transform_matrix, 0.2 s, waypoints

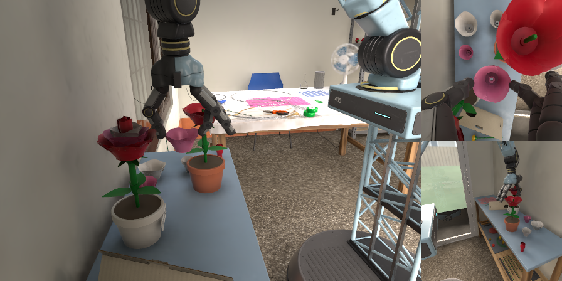R 702 141 1012, 0 -14 -99, -100 6 -1, 74, tips 0 -50 176, 30 113 166, 0 48 178, -30 114 166. Camera 721 787 1213, -13 -93 -34, -99 15 -4
matrix: -0.057 -0.998 0.002 0.702 -0.989 0.056 -0.139 0.141 0.139 -0.010 -0.990 1.012; gripper: 0.074; thumb: 0.000 -0.050 0.176; index: 0.030 0.113 0.166; middle: 0.000 0.048 0.178; ring: -0.030 0.114 0.166

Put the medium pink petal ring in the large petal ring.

matrix: -0.058 -0.998 -0.005 0.679 -0.989 0.059 -0.139 0.123 0.139 -0.003 -0.990 1.109; gripper: 0.059; thumb: 0.000 -0.048 0.175; middle: 0.000 0.044 0.178
